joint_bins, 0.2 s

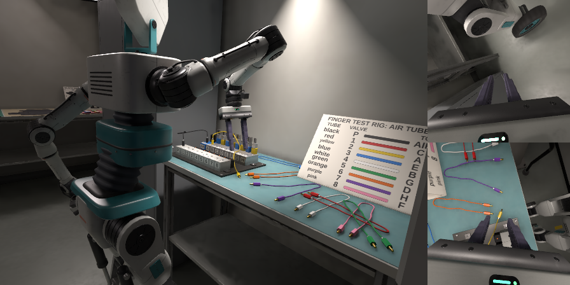R joints 122 24 -125 105 112 -80 5, 411 -178 972, -6 -28 -96, -90 44 -7, 50. L joints -51 17 11 73 113 -27 -31, 63 372 513, 49 -19 -85, -77 36 -52, 30. Torso joints 376. Base. Camera -382 -810 1207, 70 68 -21, 71 -71 5

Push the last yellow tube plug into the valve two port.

120 115 123 109 140 110 126 99 128 128 128 128 128 128 128 59 128 128 128 128
